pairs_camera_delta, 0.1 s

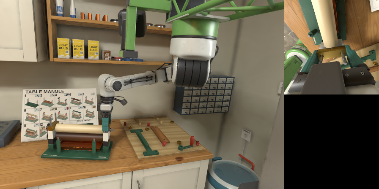R -181 157 913, -6 97 23, -2 -24 97, 80. Base. Camera 1423, 6 -97 -23

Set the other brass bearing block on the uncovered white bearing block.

position x=-1 y=+11 z=+3 rotation rx=+0.1 ry=+0.0 rz=+0.1 grip=+14 | base forward=+0 left=+0 turn_left=+0.0
